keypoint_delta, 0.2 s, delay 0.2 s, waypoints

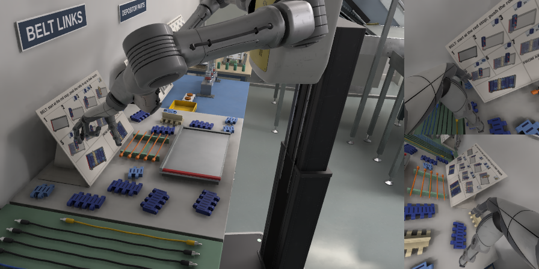R -217 584 1471, -1 100 -1, -74 -1 -67, 104, tips 9 -10 133, 26 112 135, 6 113 135, -11 43 72. L -294 555 934, -1 100 -1, 100 1 -3, 104, tips 9 10 133, 26 -112 135, 6 -113 135, -11 -43 72. Base. Camera 729, 3 48 87, 100 -6 0

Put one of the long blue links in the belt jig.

R473561491466501524531499473t500500500m500500500r500500500 L480563432496500489498498516t500500500r500500500 B500500501
